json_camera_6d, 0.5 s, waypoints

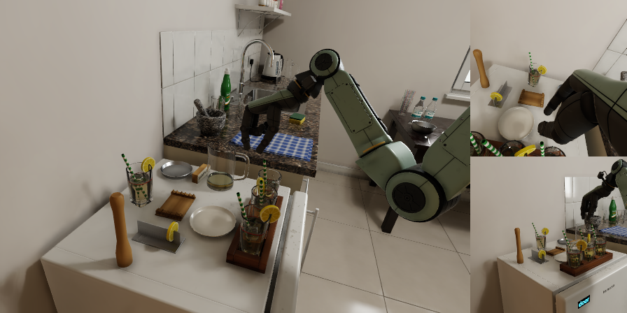R 50 -29 727, -24 96 15, -88 -28 38, 6, tips 19 38 149, 21 74 151, 8 52 89, -13 49 80. Camera 527, 9 -89 -45
{"arm": {"position": [0.050, -0.029, 0.727], "rotation": [-0.411, 0.039, -0.911, -0.879, -0.284, 0.384], "gripper": 0.006, "thumb": [0.019, 0.038, 0.149], "index": [0.021, 0.074, 0.151], "middle": [0.008, 0.052, 0.089], "ring": [-0.013, 0.049, 0.080]}}

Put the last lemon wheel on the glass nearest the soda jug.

{"arm": {"position": [-0.092, 0.076, 0.674], "rotation": [-0.351, 0.298, -0.888, -0.926, -0.249, 0.283], "gripper": 0.006, "thumb": [0.019, 0.038, 0.149], "index": [0.021, 0.074, 0.151], "middle": [0.008, 0.052, 0.089], "ring": [-0.013, 0.049, 0.079]}}
